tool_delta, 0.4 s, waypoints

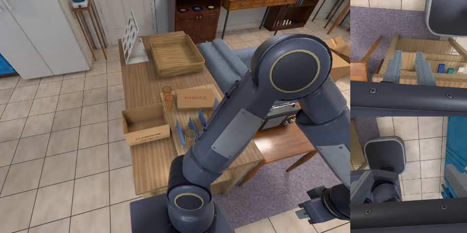R 464 235 -286, 0 100 0, 25 0 -97, 110. L 383 566 83, 1 100 0, -97 1 -24, 20. Base. Head 76 52. Camera 829, 0 78 62, 100 0 0

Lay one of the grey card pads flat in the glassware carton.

R500499500 L352502498500500499504 B500500500
